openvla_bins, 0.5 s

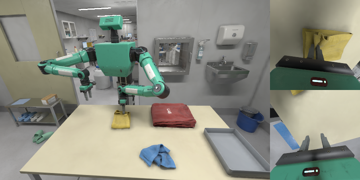R -390 65 1035, 4 91 42, -25 41 -88, 41. L -100 199 1108, 3 99 12, -4 12 -99, 8. Base. Camera 679, -4 -91 -42

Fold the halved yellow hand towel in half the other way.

128 128 128 128 128 128 94 128 131 133 127 128 128 13 128 128 128
